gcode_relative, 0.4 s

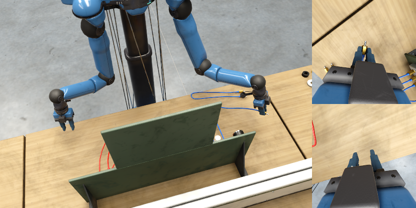R 299 -490 132, 25 -5 -97, -18 -98 0, 37. L 500 567 138, 24 26 -94, 72 -69 -1, 15. Base. Camera 1206 -141 1473, -56 10 -82, 24 97 -6

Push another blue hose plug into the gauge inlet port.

T2 G91 G1 X22.0 Y-90.8 Z44.1 A0.1 B-0.2 C-19.7 S0.5
